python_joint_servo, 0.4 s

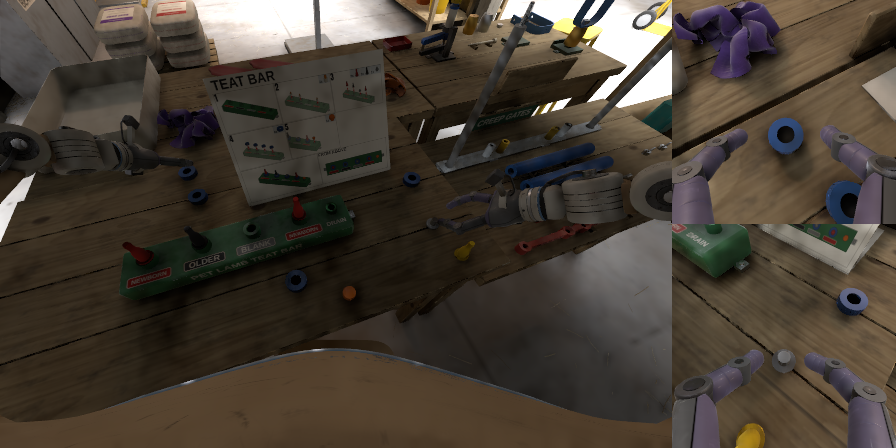R joints 35 63 -40 110 -54 -3 152, 422 -258 74, 39 58 -72, 83 -56 0, 38, tips 0 -27 146, 0 27 146. L joints 48 51 -39 72 -47 -22 161, 594 439 72, 68 -9 -72, -14 -99 0, 69, tips 0 43 146, 0 -43 147. Torso joints 506. Base. Head 0 57. Camera 90 0 542, 54 0 -84, 0 -100 0
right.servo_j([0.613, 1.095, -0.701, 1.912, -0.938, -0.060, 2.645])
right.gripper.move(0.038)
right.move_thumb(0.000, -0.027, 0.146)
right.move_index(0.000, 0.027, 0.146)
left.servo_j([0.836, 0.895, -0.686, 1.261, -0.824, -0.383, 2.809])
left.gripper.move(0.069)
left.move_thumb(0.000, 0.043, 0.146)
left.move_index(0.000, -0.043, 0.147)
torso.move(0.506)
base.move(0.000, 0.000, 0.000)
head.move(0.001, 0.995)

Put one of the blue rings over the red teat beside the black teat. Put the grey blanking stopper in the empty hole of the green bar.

right.servo_j([0.572, 1.017, -0.745, 1.816, -0.873, -0.096, 2.540])
right.gripper.move(0.026)
right.move_thumb(0.000, -0.021, 0.146)
right.move_index(0.000, 0.021, 0.146)
left.servo_j([0.831, 0.808, -0.778, 1.074, -0.669, -0.304, 2.694])
left.gripper.move(0.054)
left.move_thumb(0.000, 0.035, 0.146)
left.move_index(0.000, -0.035, 0.147)
head.move(0.000, 0.994)
